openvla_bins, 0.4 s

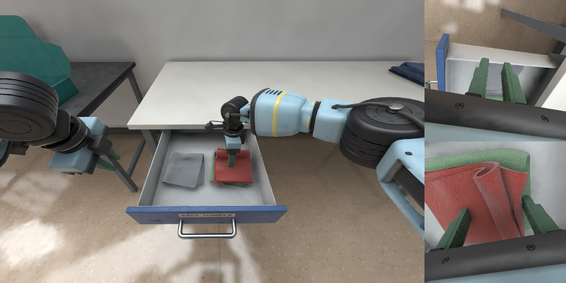R 70 60 587, -1 76 65, -2 -65 76, 76. L -263 54 382, 0 49 87, -1 -87 49, 20. Base. Head 0 46. Camera 1183, 0 -70 -72

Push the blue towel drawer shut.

128 126 129 140 128 128 210 128 128 128 128 128 128 47 128 128 128 128 128
